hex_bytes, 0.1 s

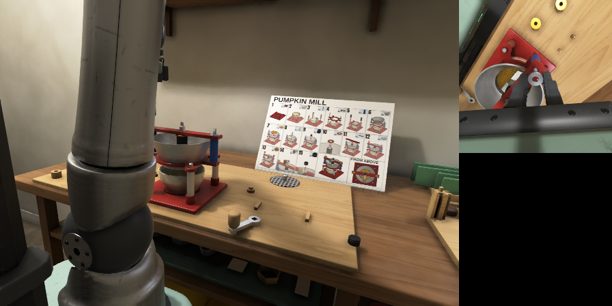R -203 80 693, 0 100 1, -38 0 93, 22. Base. Camera 1117, 1 26 97, 100 -5 0

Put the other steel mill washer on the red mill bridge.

7FE7FD81A800800800E3C800800800
